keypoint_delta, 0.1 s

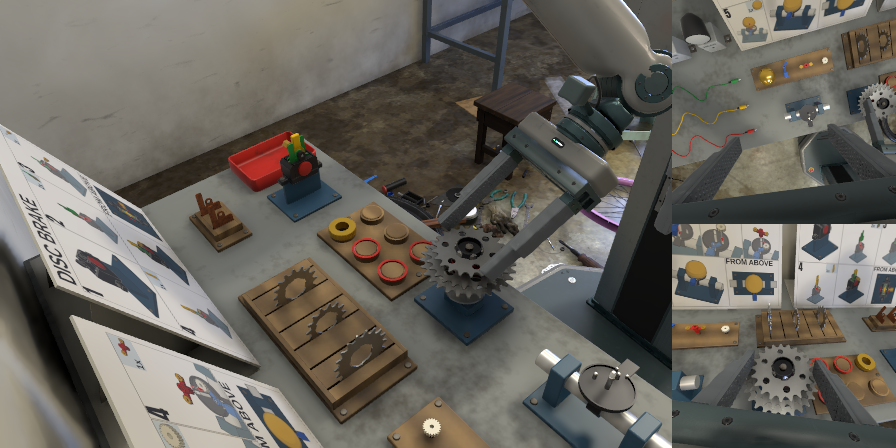R 127 471 491, -73 62 -29, -37 0 93, 87. L 254 267 235, 0 100 0, -50 0 87, 128. Base. Camera 1430, -5 66 75, 100 8 0

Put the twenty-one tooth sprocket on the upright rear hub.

R499509501506500487495500509 L500500500500500500500500500 B500500500
